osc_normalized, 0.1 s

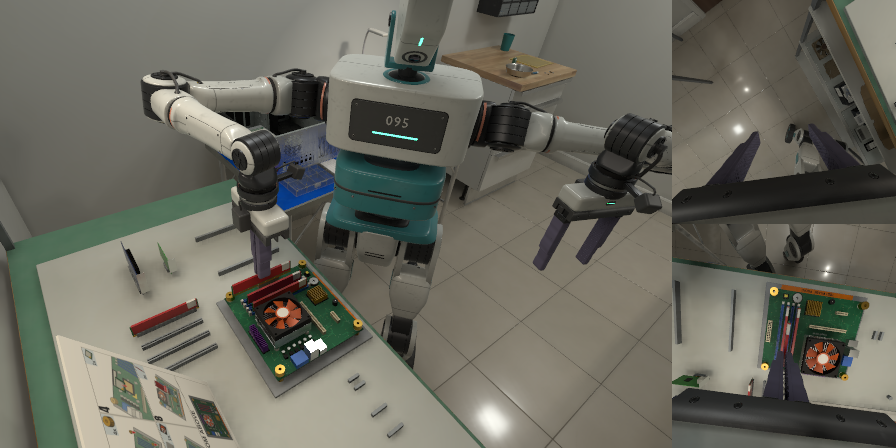R 434 -201 132, 1 -1 -100, 65 76 0, 3. L 299 368 199, 0 0 -100, 45 -89 0, 90. Base. Camera 950 28 703, -77 -13 -63, -23 97 7

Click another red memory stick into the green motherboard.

[-0.033, 0.049, -0.075, 0.000, 0.000, 0.000, 1.00, 0.000, 0.000, 0.000, 0.000, 0.000, 0.000, -0.40, 0.000, 0.000, 0.000]
